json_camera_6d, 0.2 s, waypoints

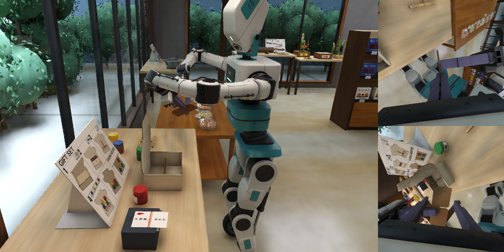R -40 -90 1421, -3 88 -48, 65 38 66, 82. L -25 -95 1377, 50 42 75, 2 -88 48, 2. Base. Camera 703, 1 -93 -37
{"right": {"position": [-0.040, -0.090, 1.421], "rotation": [-0.758, 0.295, 0.582, 0.652, 0.378, 0.657], "gripper": 0.082}, "left": {"position": [-0.025, -0.095, 1.377], "rotation": [-0.863, 0.223, 0.453, 0.024, -0.878, 0.478], "gripper": 0.002}, "base": [0.000, 0.000, 0.000]}

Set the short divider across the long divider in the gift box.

{"right": {"position": [-0.039, -0.123, 1.442], "rotation": [-0.772, 0.270, 0.575, 0.635, 0.362, 0.683], "gripper": 0.082}, "left": {"position": [-0.025, -0.095, 1.377], "rotation": [-0.863, 0.222, 0.453, 0.025, -0.878, 0.478], "gripper": 0.000}, "base": [0.000, 0.000, 0.000]}
